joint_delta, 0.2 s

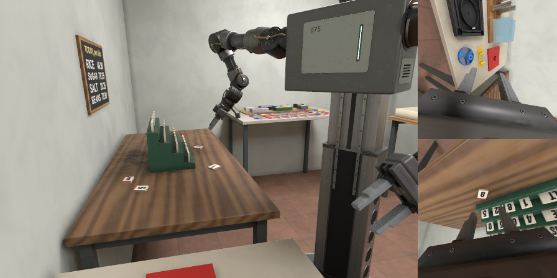R joints 17 102 -126 126 58 -38 98, 109 -646 133, 39 -45 -80, 70 71 -7, 48. L joints 45 66 -89 124 7 -35 -40, 491 265 150, 72 -39 -57, 34 -50 79, 47. Torso joints 837. Base. Camera 983 407 419, -61 -75 -25, -77 64 -4

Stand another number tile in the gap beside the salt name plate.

done
